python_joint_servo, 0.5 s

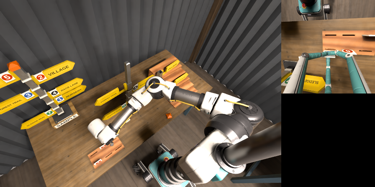R joints 80 -17 -111 79 82 -80 39, 422 241 85, 0 -16 -99, 49 86 -13, 0, tips 0 -5 199, 5 2 199, -8 5 199. Torso joints 354. Base. Camera 102 274 1104, 41 -34 -84, -60 -80 3
arm.servo_j([1.392, -0.298, -1.936, 1.384, 1.434, -1.397, 0.681])
arm.gripper.move(0.000)
arm.move_thumb(0.000, -0.005, 0.199)
arm.move_index(0.005, 0.002, 0.199)
arm.move_middle(-0.008, 0.005, 0.199)
torso.move(0.354)
base.move(0.000, 0.000, 0.000)

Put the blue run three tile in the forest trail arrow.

arm.servo_j([1.580, -0.156, -1.797, 1.557, 1.568, -1.544, 0.657])
arm.gripper.move(0.005)
arm.move_thumb(0.000, 0.005, 0.194)
arm.move_index(-0.011, -0.005, 0.192)
arm.move_middle(0.007, -0.005, 0.193)
